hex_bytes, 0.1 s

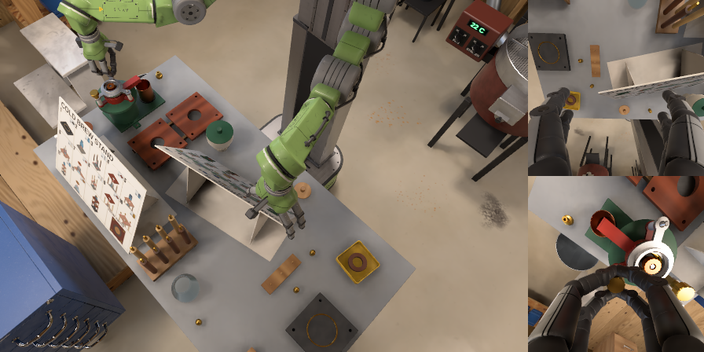R -498 1013 865, 0 100 0, -11 0 -99, 0, tips 19 -3 145, 18 5 145, -18 4 146, -18 -4 145. L 49 874 324, 0 100 0, -70 0 72, 126, tips 18 74 147, 18 -74 147, -18 -74 147, -18 74 147. Base. Camera 1188, 2 90 43, 100 -3 0

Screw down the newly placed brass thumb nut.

7FD7FF80C801802ACDFFF800800800800800800800800800800800800800800800800800800000800800800800800800800800800800800800800800800
